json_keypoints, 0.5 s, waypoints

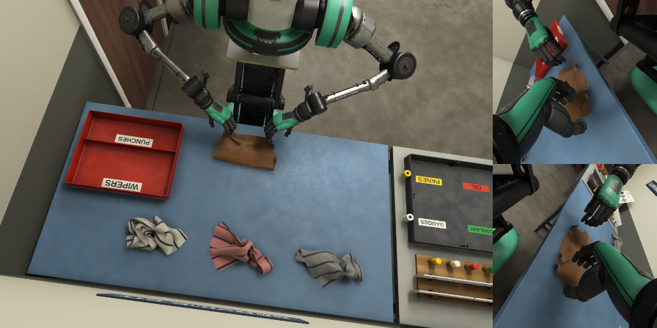R 305 -123 895, 23 0 -97, 10 99 3, 53, tips 14 13 124, 21 81 126, 4 81 125, -13 82 122, -28 84 109. L 298 105 897, 24 0 -97, -8 100 -2, 53, tips 14 -13 125, 21 -80 126, 4 -81 126, -13 -81 122, -28 -83 109. Base. Camera 909 -25 2083, -36 2 -93, -13 99 7
{"right": {"points": [277.1, -124.0, 1011.8, 301.7, -159.8, 894.1, 308.8, -87.2, 896.2], "thumb": [14.5, 12.9, 124.5], "index": [21.3, 80.8, 125.5], "middle": [3.8, 80.9, 125.4], "ring": [-12.9, 81.5, 121.7], "little": [-28.0, 83.6, 109.3]}, "left": {"points": [269.6, 104.5, 1013.6, 294.9, 141.0, 896.4, 300.7, 68.6, 897.6], "thumb": [14.4, -12.9, 124.6], "index": [21.2, -80.3, 125.6], "middle": [4.0, -80.6, 125.7], "ring": [-13.0, -81.1, 121.9], "little": [-27.8, -82.9, 109.2]}, "base": [0.0, 0.0, 0.000]}

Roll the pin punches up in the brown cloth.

{"right": {"points": [284.4, -131.8, 1027.1, 302.3, -171.1, 908.3, 310.3, -91.7, 910.0], "thumb": [15.5, 9.9, 124.5], "index": [21.2, 83.4, 125.5], "middle": [3.7, 83.9, 125.4], "ring": [-12.9, 84.5, 121.7], "little": [-27.8, 86.0, 109.1]}, "left": {"points": [275.0, 110.8, 1029.0, 293.8, 150.5, 910.4, 300.3, 71.0, 911.6], "thumb": [14.5, -10.1, 124.6], "index": [21.2, -84.3, 125.6], "middle": [4.0, -84.4, 125.6], "ring": [-12.0, -84.9, 121.9], "little": [-27.4, -87.0, 109.1]}, "base": [0.4, 0.0, 0.000]}
